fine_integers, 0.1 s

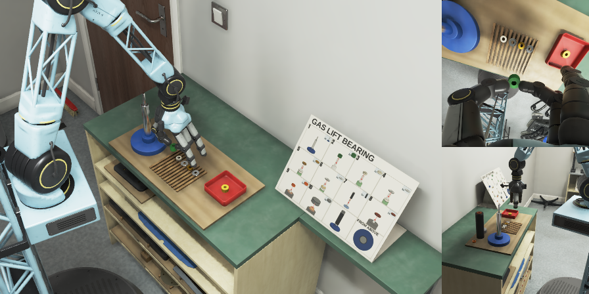R 495 84 973, 0 0 -100, 52 -85 0, 16, tips 0 -23 158, 30 98 176, 0 16 160, -30 98 176. Camera 26 -1191 2269, 33 64 -69, 89 -45 0
49474,8427,97256,30204,8546,-43,1555,0,-2289,15798,3034,9789,17557,0,1597,16007,-3034,9794,17553

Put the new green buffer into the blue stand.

49233,11886,99857,29457,10916,-89,92,0,-1761,15536,3034,9779,17565,0,817,15597,-3034,9785,17559
